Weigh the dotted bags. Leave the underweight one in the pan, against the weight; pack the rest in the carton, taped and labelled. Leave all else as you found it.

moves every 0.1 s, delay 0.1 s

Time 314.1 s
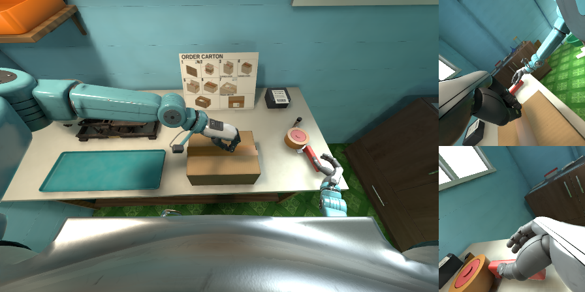C558 R613649324476522594597504524033t516523624i521572625m504570626e570610215 L507608312526597500403526500000t515459624i521449626m504450625e404547300 E500558

R515473510506513528500t500501500m500499500
R515479511506514529500t500502500i500499500m500499500e492504512
R515484512507514529500t500505499i500497499m500498499
R515490512507514529500t500499500i500499500m500501500
R515494513506514529500m500501500
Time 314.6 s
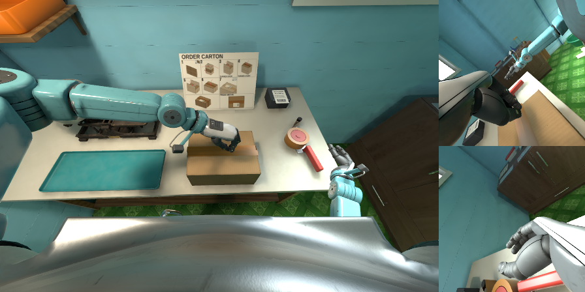C558 R622635329493503600586550505028t515526624i521570625m504569625e567611219 L507608312526597500403526500000t515459624i521449626m504450625e404547300 E500558

R515497513506514529500
R514498512506514529500
R514500512506514529500e492501534
R514500513506514529500e496499535
R515500513506514529500
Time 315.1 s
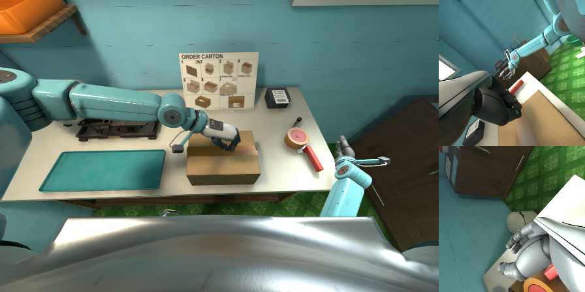C558 R631633336520494598546588496030t515524624i521569625m504569625e561613236 L507608312526597500403526500000t515459624i521449626m504450625e404547300 E500558

R515499513506513529500
R513499512505512527500
R508499507503508516500
hold
hold
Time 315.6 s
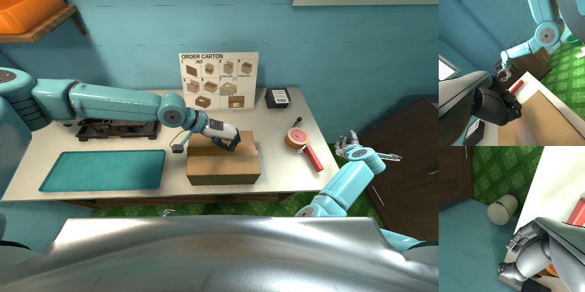C558 R638633341543499590500600500030t515524624i521569625m504569625e561610253 L507608312526597500403526500000t515459624i521449626m504450625e404547300 E500558

hold
B500500501
B500498509
B500493523
B499489538
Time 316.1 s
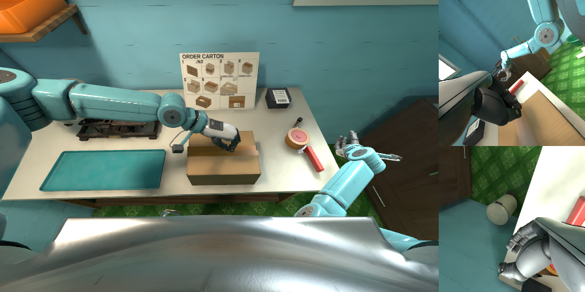C558 R639633341543500590500600500030t515524624i521569625m504569625e561610253 L507608312526596500404526500000t515459624i521449626m504450625e404547300 E500558

B499485551
B500482560
B500480566
B500480568
B499481567
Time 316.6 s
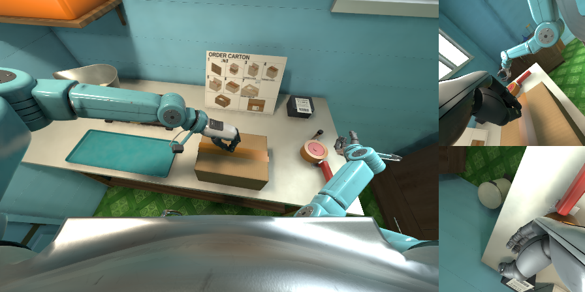C558 R639633341543500590500600500030t515524624i521569625m504569625e561610253 L507608312526596500404526500000t515459624i521449626m504450625e404547300 E500558

B499482562
B500484554
B500487543
B500491530
B500496515
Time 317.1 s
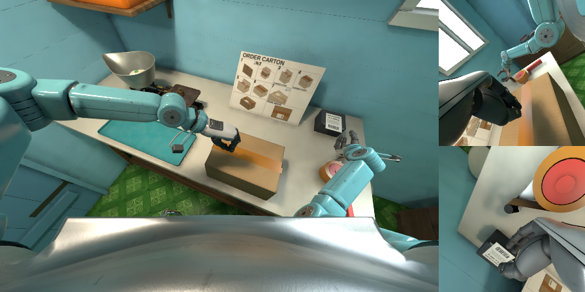C558 R638633341543500590500600500030t515524624i521569625m504569625e561610254 L507608312526596500404526500000t515459624i521449626m504450625e404547299 E500558

hold
hold
hold
hold
R504515507
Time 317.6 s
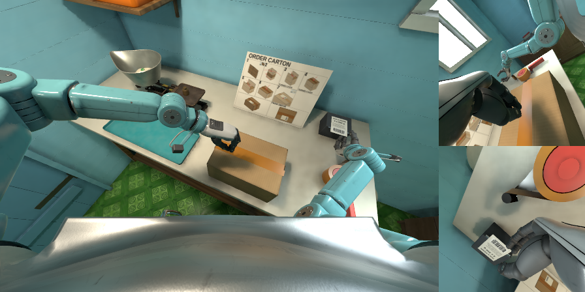C558 R638633341543500590500600500030t515524624i521569625m504569625e561610253 L507608312526596500404526500000t515459624i521449626m504450625e404547300 E500558

R509529514
R511533518
R511529519
R510519519
R510510520
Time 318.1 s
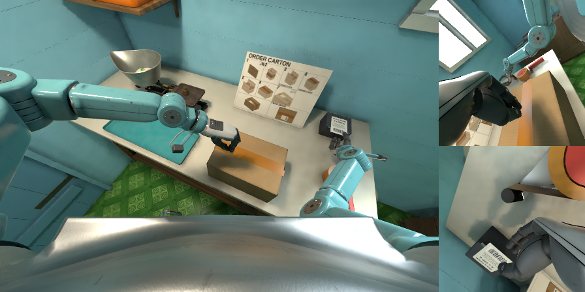C558 R643645348543499590500600501030t515524624i521569625m504569625e568608258 L507608312526597500403526500000t515459624i521449626m504450625e404547300 E500558

R510505520
R509503519
R505501511
hold
R500500500
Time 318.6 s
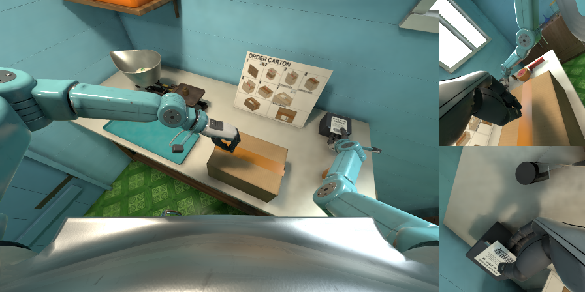C558 R647648358543499590500600501030t515524624i521569625m504569625e576602267 L507608312526597500403526500000t515459624i521449626m504450625e404547300 E500558

Rt500502500i500498500m500497500
Rt500505500i500496500m500495500
hold
Rt500504500i500496500m500495500
Rt500504500i500496500m500495500
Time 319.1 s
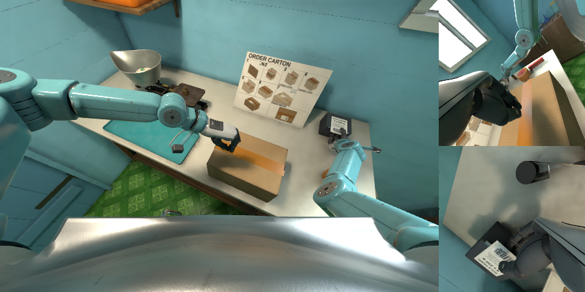C558 R647649358543500590500600500023t515528624i521566625m504565625e577602267 L507608312526597500403526500000t515459624i521449626m504450625e404547300 E500558

Ri500496500m500495500
Rt500504500i500496500m500495500
Rt500504500i500496500m500495500
Rt500504500i500496500m500495500
Rt500504500i500496500m500495500
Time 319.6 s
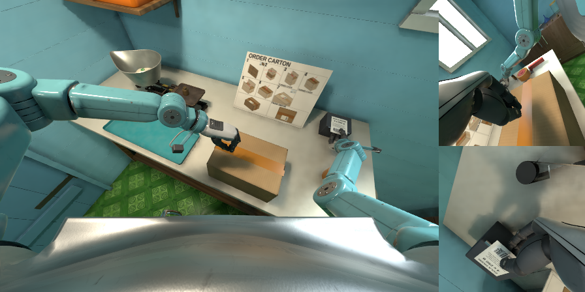C558 R647648358543500590500600500012t516533624i521561625m504559625e577602267 L507608312526597500403526500000t515459624i521449626m504450625e404547300 E500558

Rt500504500i500496500m500495500
Rt499504500i500495500m500496500
Rt499504500i500495500m500497500
Ri500495500
Rt500505498i500497499m500497499
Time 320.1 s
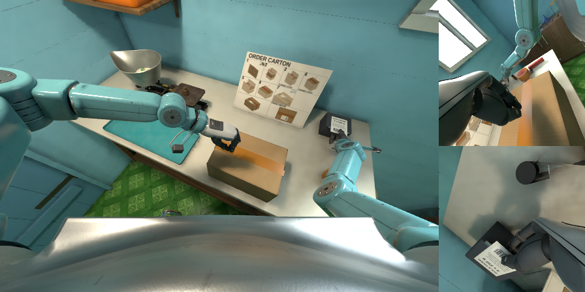C558 R647649358543500590500600500000t515538625i521554625m504552626e577602267 L507608312526597500403526500000t515459624i521449626m504450625e404547300 E500558

Rt502515494i499492496m501494497
Rt503524489i499487493m501491495
Rt503525488i499486492m501490494
Ri499485493
Ri499486493m500489494
hold
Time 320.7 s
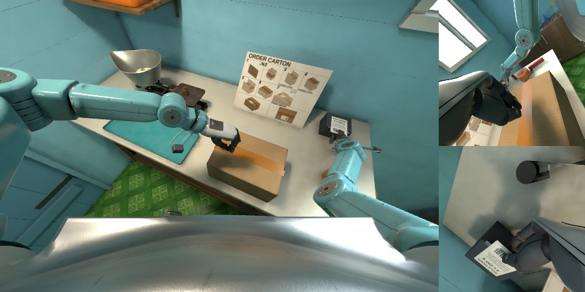C558 R647649358543500590500600500000t516541623i521551624m505551625e577602267 L507608312526597500403526500000t515459624i521449626m504450625e404547300 E500558

hold
R498495496
R496489492
R494481487
R492474482501500500500t503521490m503484491e484511483
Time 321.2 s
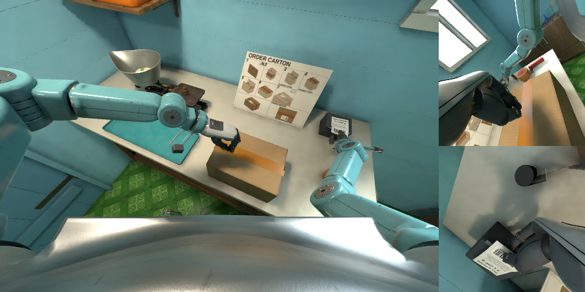C558 R646648356543501590500600499000t515542623i521551624m502554627e574603266 L507608312526597500403526500000t515459624i521449626m504450625e404547300 E500558

R489476479t502522490m503489494
R489473478500499500500
R483470476499496499500
R476467474498491498500
R465469477495482496500
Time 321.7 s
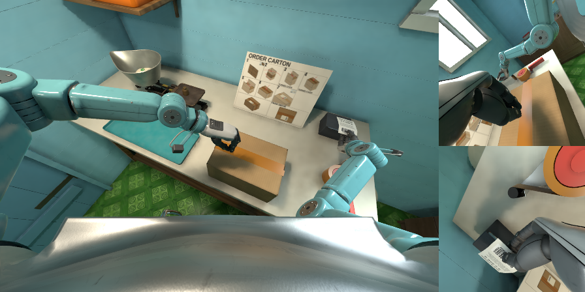C558 R640632345541501591500600499000t516542623i521551624m507551625e564609256 L507608312526597500403526500000t515459624i521449626m504450625e404547300 E500558

R456472481492474494500e507508466
R453472483490470493500e525505460
R451472484490468493500e546498455
R449474484490467494500e551492463
R448477484489467495500e541489480
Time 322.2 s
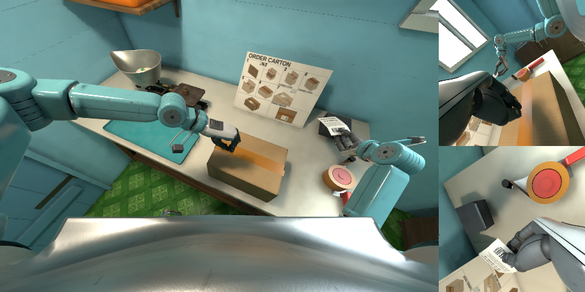C558 R613615334493515599516598486000t516542623i521551624m507551625e572612237 L507608312526596500404526500000t515459624i521449626m504450625e404547300 E500558

R449480486489467494500e533489494
R449483487490467493500e534487501
R449488486490467494500e531487507
R449491487489468494500t502522490m498488493e532484513
R449495488489468494500e539476516
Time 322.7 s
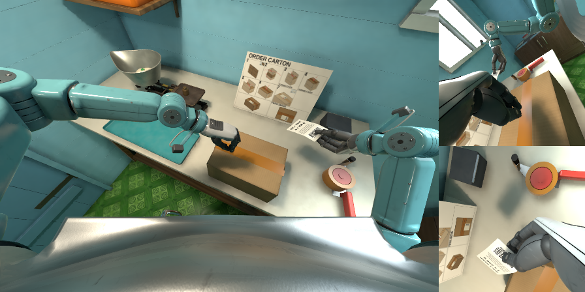C558 R583606325444537574537591483000t516542623i521551624m507551625e591606233 L507608312526597500403526500000t515459624i521449626m504450625e404547300 E500558

R448499488489467494500e543470522
R448501487489467494500e538467531
R448501487489468494500e527468541
R448501488489469493500e512472550
R451501489490471494500e499479551
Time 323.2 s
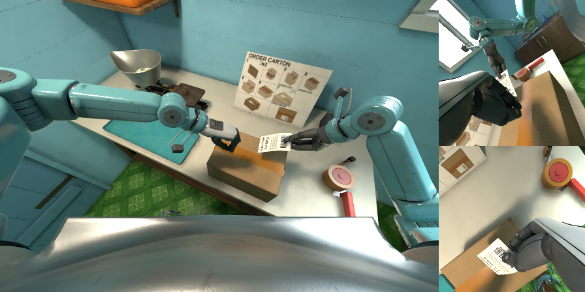C558 R554607316420556523556583493000t516542623i521551624m507551625e609591248 L507608312526597500403526500000t515459624i521449626m504450625e404547300 E500558

R470501493494481496500e496488533
Re498495512
R500500500
hold
hold
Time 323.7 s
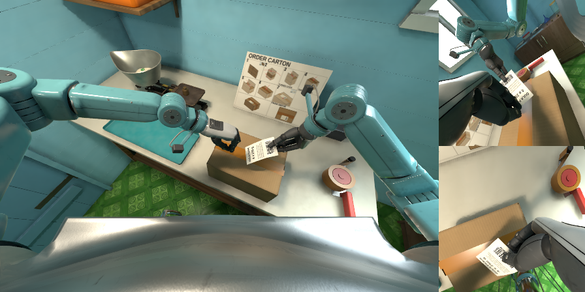C558 R543607313421561501561579500000t516542623i521551624m507551625e609585262 L507608312526597500403526500000t515459624i521449626m504450625e404547300 E500558

hold
hold
R500501501
R500501501499500500500
Rt503522490m498487492
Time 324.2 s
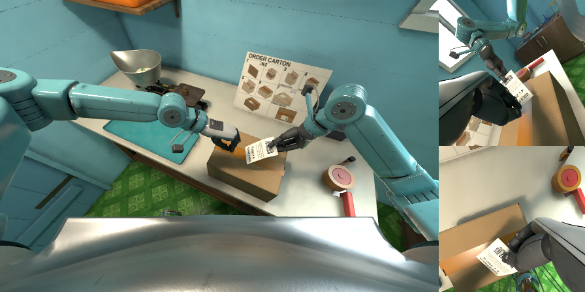C558 R543607314420561501561580500000t516542623i521551624m507551625e609585262 L507608312526597500403526500000t515459624i521449626m504450625e404547300 E500558

hold
hold
Rm500489494
B501504495
B502513484
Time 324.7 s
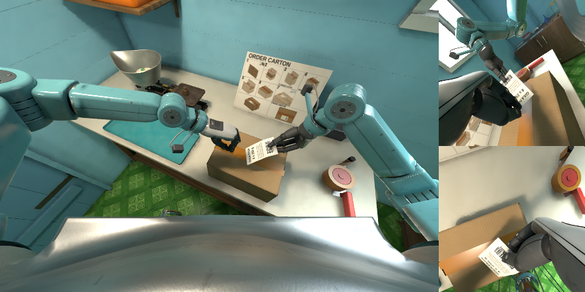C558 R543607313420561500561580500000t517542623i521552624m505550625e609585262 L507608312526597500403526500000t515459624i521449626m504450625e404547300 E500558

Rm498488493 B504525469
B506536455
R498500500500500500500m498487492 B507545444
B509551436
B510554433
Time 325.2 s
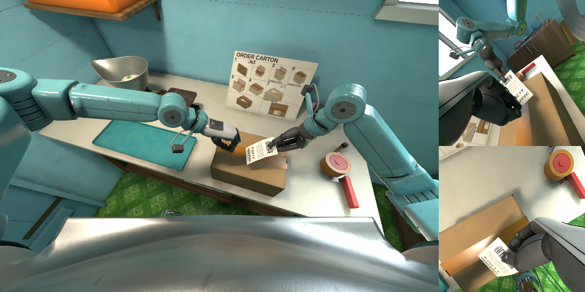C558 R543607313420560500560580500000t517541623i521552624m505549625e611585264 L507608312526597500403526500000t515459624i521449626m504450625e405547298 E500558

R499500501m501492495 B510553433
Rm502494496 B509549437
B508543445
B506535456
Rt501522490m501491495 B504524470
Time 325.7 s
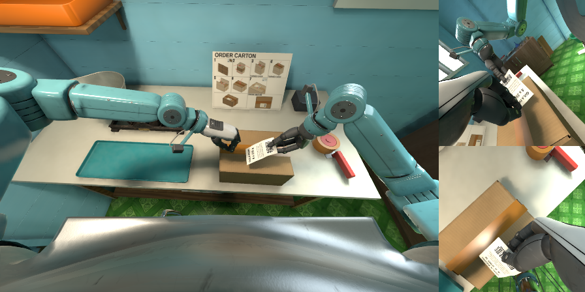C558 R543607313420560500560580500000t517541623i521552624m504549625e610585263 L507608312526596500404526500000t515459624i521449626m504450625e405547298 E500558

B502511485
hold
hold
Rm499490494
hold
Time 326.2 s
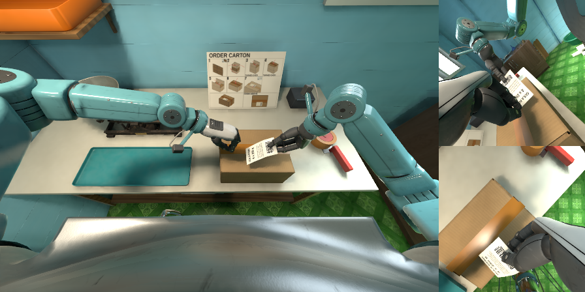C558 R543607313420560500560580500000t517541623i521552624m506549625e608585262 L507608312526597500403526500000t515459624i521449626m504450625e404547300 E500558

hold
Rm503494497
hold
hold
R498502500t500522490m500491494
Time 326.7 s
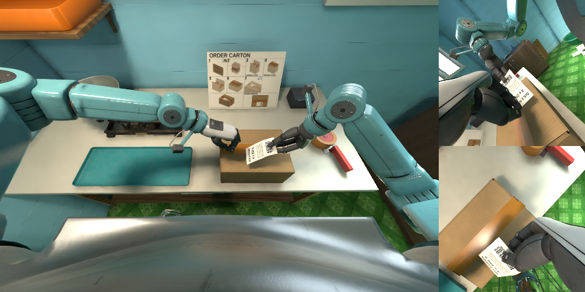C558 R543607313420560500560580500000t517541623i521552624m505549625e609585262 L507608312526597500403526500000t515459624i521449626m504450625e404547300 E500558

R492510500e501498501
R487519500e500499502 L502501500
R494524499500500498500m502494496 L511509501
R503525499500500495500 L520518502
R508525500500500494500 L525521502
